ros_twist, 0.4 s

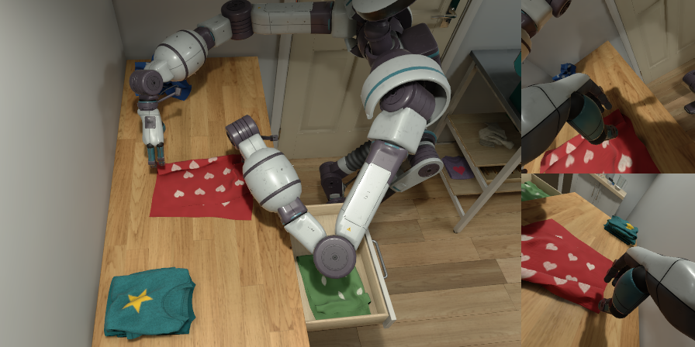R 817 106 895, 0 0 -100, 0 100 0, 44, tips 22 26 153, 31 89 155, 6 92 155. L 528 91 886, 0 1 -100, -9 100 0, 44, tips 21 -26 153, 30 -88 155, 5 -91 154. Base. Camera 595 1064 2019, -9 -61 -79, -100 7 5

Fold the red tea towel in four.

right_twist: {linear: {x: -0.002, y: 0.098, z: -0.011}, angular: {x: 0.00, y: 0.00, z: -0.02}}
right_gripper: {position: 0.053}
right_thumb: {thumb_x: 0.000, thumb_y: 0.007, thumb_z: 0.002}
right_index: {index_x: 0.002, index_y: -0.004, index_z: 0.001}
right_middle: {middle_x: 0.000, middle_y: 0.000, middle_z: 0.000}
left_twist: {linear: {x: -0.004, y: 0.095, z: -0.004}, angular: {x: 0.00, y: 0.00, z: 0.00}}
left_gripper: {position: 0.053}
left_thumb: {thumb_x: 0.002, thumb_y: -0.012, thumb_z: 0.001}
left_index: {index_x: 0.000, index_y: 0.007, index_z: 0.001}
left_middle: {middle_x: -0.001, middle_y: 0.005, middle_z: 0.002}
cmd_vel: {linear: {x: 0.000, y: 0.000}, angular: {z: 0.000}}
